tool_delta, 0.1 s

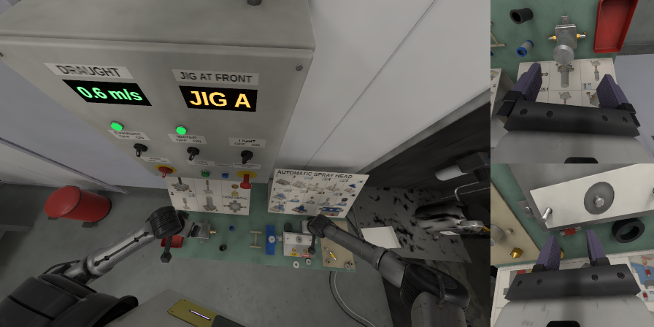R 318 909 65, 0 100 0, -100 0 8, 45. L -239 694 56, 0 100 0, -95 0 32, 94. Base. Camera 940, 0 90 44, 100 0 0

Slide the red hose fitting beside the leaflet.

R501499513 L500500500
